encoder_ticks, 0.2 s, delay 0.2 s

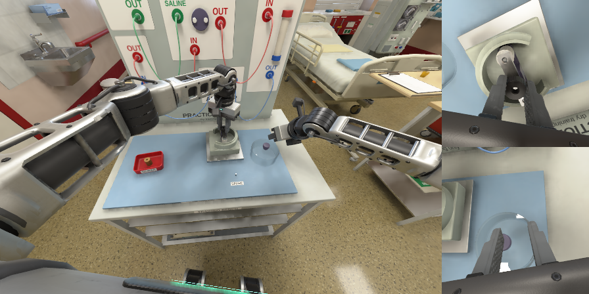R joints 63 46 -78 100 -132 55 40, 556 -162 130, 57 22 -79, 36 -93 0, 34. L joints 80 1 -87 39 -99 84 -167, 581 47 128, 0 0 -100, 43 90 0, 24. Torso joints 463. Base. Head 6 48. Camera 117 8 534, 66 7 -75, 11 -99 0
2770,2575,1161,3187,544,2670,2498,34,2961,2061,1063,2492,926,3009,145,24,463,0,0,2048,2118,2599

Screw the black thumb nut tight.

2770,2575,1161,3188,544,2670,2498,34,2961,2060,1063,2490,926,3008,149,35,463,0,0,2048,2118,2599
